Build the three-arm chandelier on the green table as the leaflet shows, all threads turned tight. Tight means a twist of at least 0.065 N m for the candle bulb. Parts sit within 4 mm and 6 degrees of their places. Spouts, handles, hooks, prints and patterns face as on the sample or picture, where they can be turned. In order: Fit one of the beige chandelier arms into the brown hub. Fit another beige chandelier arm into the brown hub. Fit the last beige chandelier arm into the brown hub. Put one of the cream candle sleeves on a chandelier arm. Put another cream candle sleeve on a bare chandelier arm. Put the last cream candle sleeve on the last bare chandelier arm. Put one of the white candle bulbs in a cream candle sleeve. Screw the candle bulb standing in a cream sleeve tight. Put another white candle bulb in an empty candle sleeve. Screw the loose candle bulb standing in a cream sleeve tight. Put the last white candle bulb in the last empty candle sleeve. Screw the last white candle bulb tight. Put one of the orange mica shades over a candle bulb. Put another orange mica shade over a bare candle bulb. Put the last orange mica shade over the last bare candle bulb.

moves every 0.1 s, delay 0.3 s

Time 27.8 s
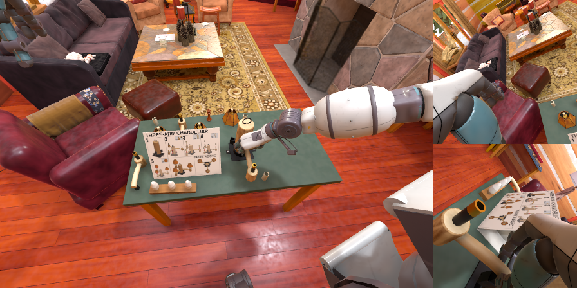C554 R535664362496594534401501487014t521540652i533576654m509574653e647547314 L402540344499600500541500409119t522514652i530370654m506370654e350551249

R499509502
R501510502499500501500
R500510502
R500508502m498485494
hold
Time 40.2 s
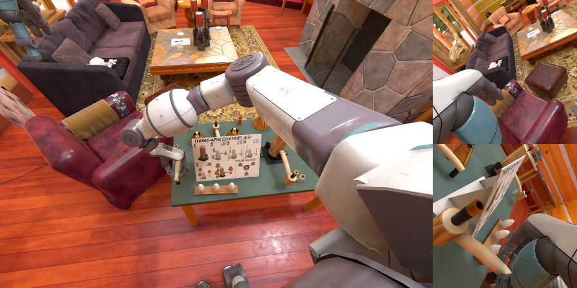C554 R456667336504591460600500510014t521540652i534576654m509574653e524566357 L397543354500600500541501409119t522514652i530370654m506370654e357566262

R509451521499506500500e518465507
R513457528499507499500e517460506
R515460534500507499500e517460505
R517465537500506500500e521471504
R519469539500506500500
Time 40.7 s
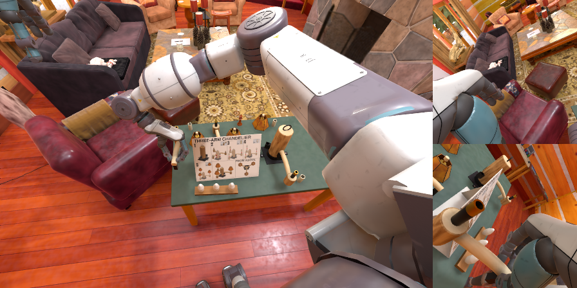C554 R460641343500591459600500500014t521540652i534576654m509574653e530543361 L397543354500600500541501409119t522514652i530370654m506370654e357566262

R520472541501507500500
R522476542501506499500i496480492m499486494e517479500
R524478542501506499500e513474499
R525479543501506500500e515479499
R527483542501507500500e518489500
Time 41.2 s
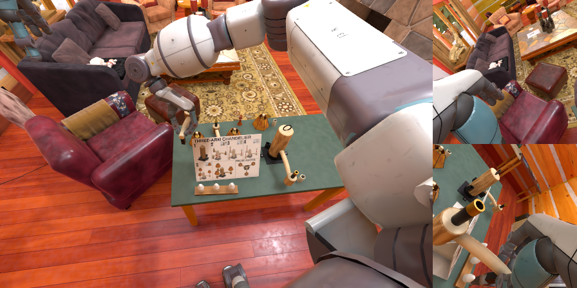C554 R470625364495591459599500487014t521540652i534576654m509574653e542531363 L397543354500600500541500409119t522514652i530370654m506370654e357566262

R529485542501507499500e518494500
R532487541501506499500e518496500
R534488539501506500500e518497500
R536490537501506500500e519498499
R538491536501506499500e518498498
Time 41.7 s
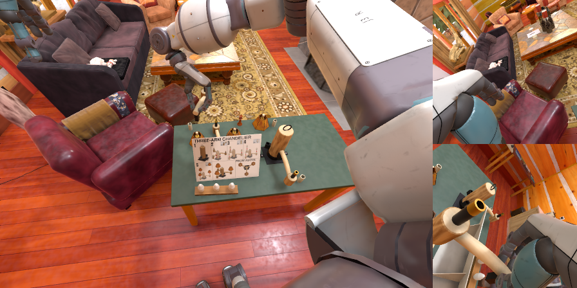C554 R485616387490591460597500475014t521540652i533576654m508574653e551525362 L397543354500600500541500409119t522514652i530370654m506370654e357566262

R541494533501507499500
R543497530501507499500
R545499527501506500500
R547500524501506500500
R550502519501506499500e525500496
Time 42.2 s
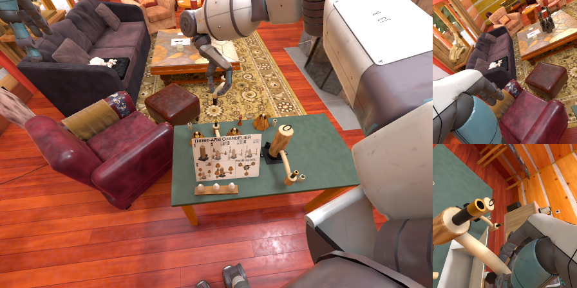C554 R506612405485591461593500463014t521540652i533576654m508574653e562526362 L397543354500600500541500409119t522514652i530370654m506370654e357566262

R551504515501507499500e527500496
R551506511502507499500e530502495
R552509507501506499500e531504494
R551509504501506499500e532503492
R552513501501506499500e533505491
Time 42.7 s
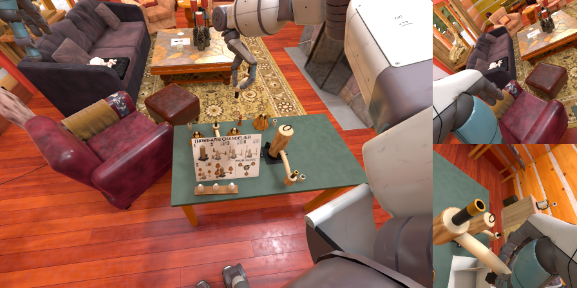C554 R532614415480591464588500452014t521540652i533576654m508574653e576528360 L397543354500600500541500409119t522514652i530370654m506370654e357566262

R551516497501507499500e534506490
R550516495501507500500e534505488
R549517492501506500500e535510487
R548520490501506499500i497479492m499487495
R547524488501507498500
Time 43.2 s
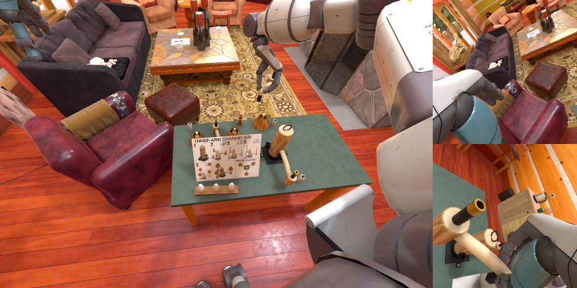C554 R559622415476591467581500442014t521540652i533576654m508574653e594530355 L397543354500600500541500409119t522514652i530370654m506370654e357566262

R545525487500507499500
R543528486500506499500
R540531486501506499500
R537534485501506499500
R533537485501507500500
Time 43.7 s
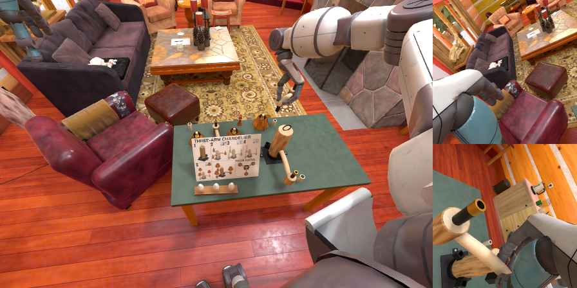C554 R584635409473591470574500432014t521540652i534576655m508574653e610537348 L397544354500600500541500409119t522514652i530370654m506370654e357566262

R528541486501507500500
R523543487501506499500e504516497
R515542490501505499500e498516501
R509539492501505499500e495518503
R504534494500505499500
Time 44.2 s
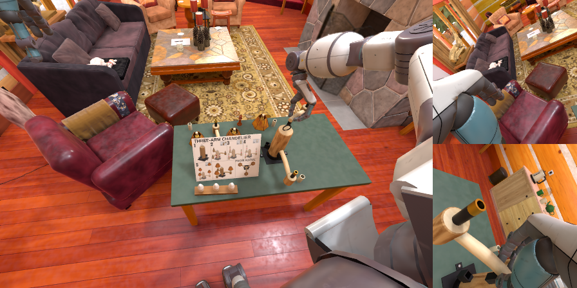C554 R600656401469591474565500424014t521540652i534576655m508574653e616546344 L397543354500600500541501409119t522514652i530370654m506370654e356566262

R500528495501504499500
R495519494
R492511493
R493504495
R497501498500501500500t506534486m500488495
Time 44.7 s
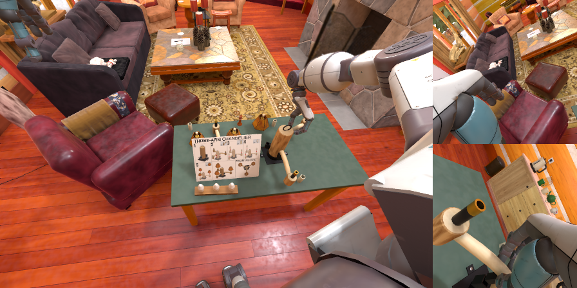C554 R602673398468592476559500419014t521540652i534576655m508574653e613555344 L397543354500600500541500409119t522514652i530370654m506370654e357566262

hold
hold
R499501498501499498500
R497502496501498497500
R497504497e501505499
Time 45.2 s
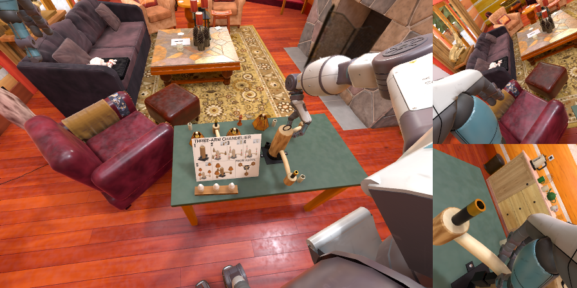C554 R600675397467592476558500419014t521540652i534576655m509574654e614555344 L397543354500600500541500409119t522514652i530370654m506370654e357566262

R499505499e501508498
R501506499500500499500e500507499
R501505500
R500503500
hold
